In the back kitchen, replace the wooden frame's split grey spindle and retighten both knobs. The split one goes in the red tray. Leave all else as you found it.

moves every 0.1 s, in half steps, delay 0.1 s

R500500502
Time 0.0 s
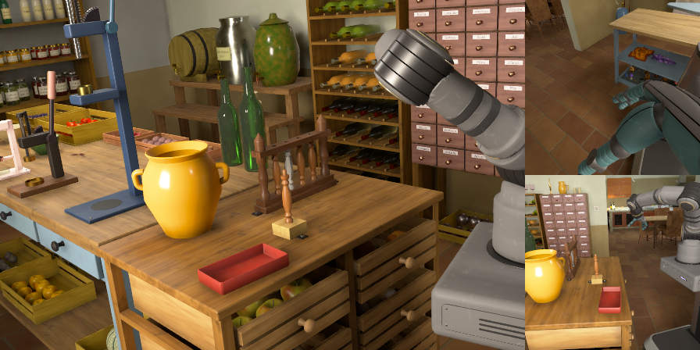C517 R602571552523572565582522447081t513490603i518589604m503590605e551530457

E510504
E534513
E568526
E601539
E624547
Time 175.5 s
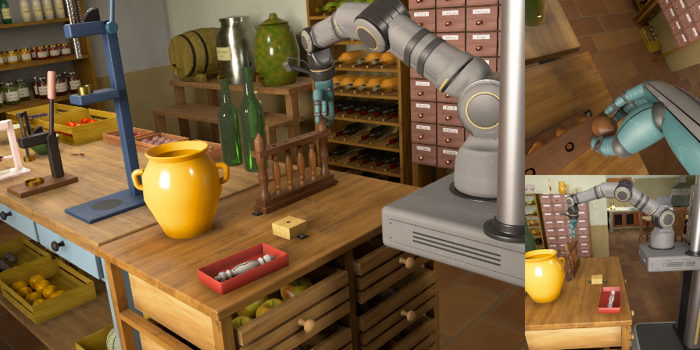C517 R533582622488592462527540588033t513516605i518562606m503562605e560518542

R492498501500362500500
R493498499500362500500
R494498498500362500500
R494500495500362500500
R495500493500362500500
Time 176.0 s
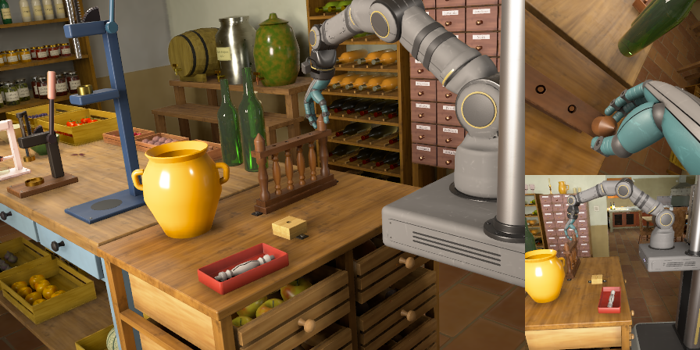C517 R533582622527592471437539567033t513516605i518562606m503562605e568517548

R497500495499362502500e516528533
R500500494499364502500
R499498492499364502500
R502498491500362500500
R504500493500362500500
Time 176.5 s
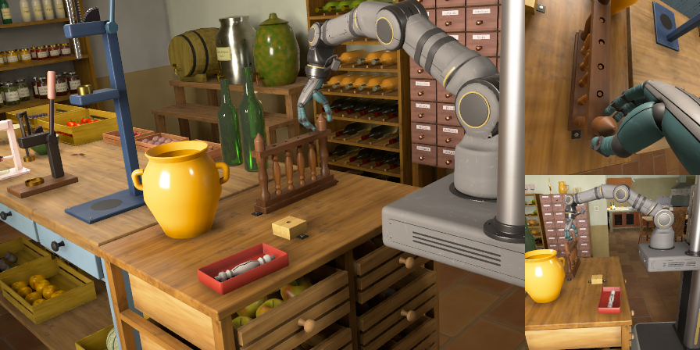C517 R533582621537592513413539470033t513516605i518562606m503562605e571523555

R505500494500362500500
R507500495499364502500
R507500495499364502500
R508500497500364500500
R508502497500362500500
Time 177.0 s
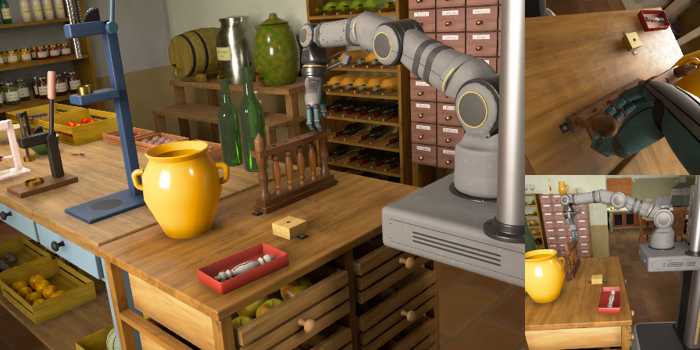C517 R533582621511592537473539412033t513516605i518562606m503562605e570532559

R508500499500370500500
R506500500500408500500
hold
hold
hold
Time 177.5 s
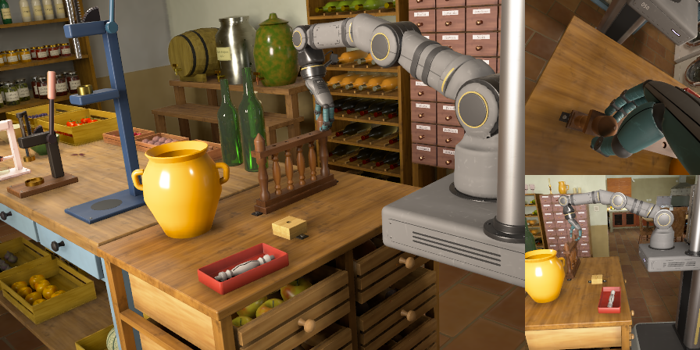C517 R533583621487592537529539413033t513516605i518562606m503562605e569531558

hold
Rt500506500i500494500m500495500
hold
R502500501500502500500i500494500
Rt500501499i500498499
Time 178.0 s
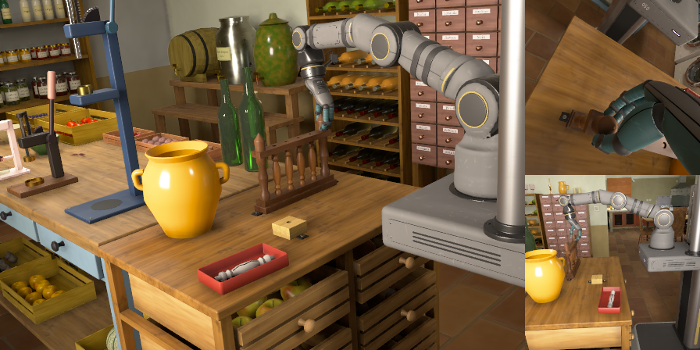C517 R533583621488592537528539413026t513520605i518558606m503558605e569532558

R502500501500504500500t500509498i499493498m500498499
R500500500500506500500t502518494i499487496m501496498
R500500500500518500500t502524492i499483495m501494498
R498498499500536500500
R496498499500572500500t503523492m500494498
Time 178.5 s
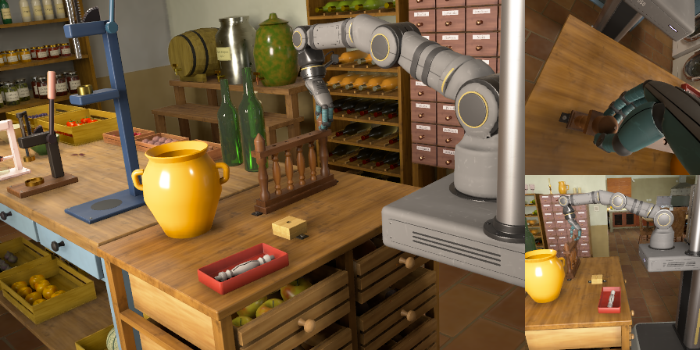C517 R533583621492592538519539410022t512522604i518556605m504556604e569532559

R494498500500606500500t503517495i500489497m500497499
R493498502500628500500
R492498503500636500500t504516495
R493498505500638500500t505519494i499488496m500497499
R495500506500638500500t505521493i499486495m500496498
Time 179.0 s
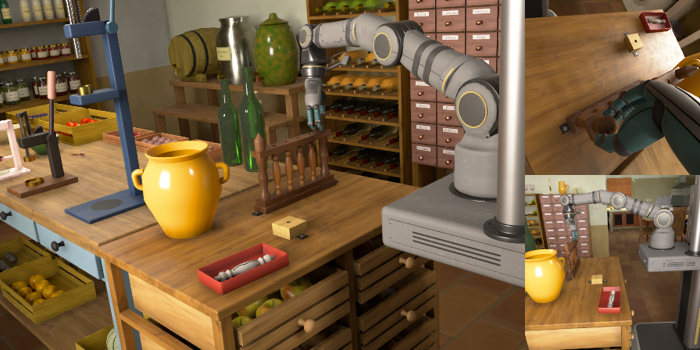C517 R533583621525592529441539429022t511522604i518556605m504555604e571530559

R496498507501638498500t505519494i499487496m500497499e502452473
R496498507501638498500t505521493i499486496m500496499e496452468
R499498507501638498500t506523492i498485495m500495499e492456464
R501498508502638501500
R502498507503638500500
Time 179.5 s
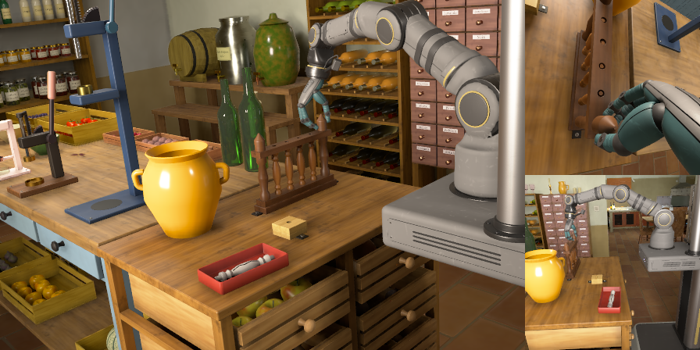C517 R533583621538592492409539516021t512522604i518556605m503555604e571521553

R503498508501636498500
R505498507501636498500t505521493i500486496m500497499
R506498505500636500500t505524492i500485495
R507498504501638498500
R506498502500638497500t505523492
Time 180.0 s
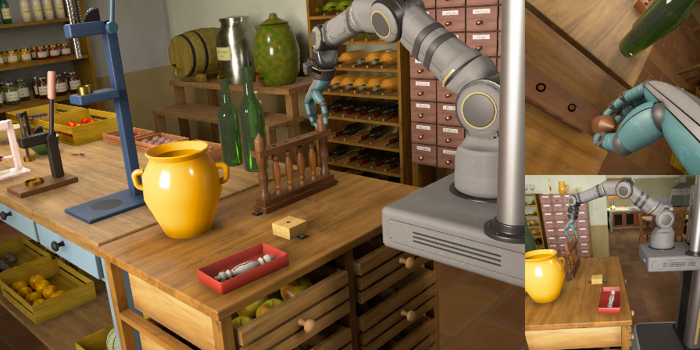C517 R533583622512592463468539586021t513522604i518556605m503554604e566516545

R507500501500638497500e456516475
R507498501498638499500t505521493
R507498498500638500500
R505498497498638499500i499486496
R505498497500636497500
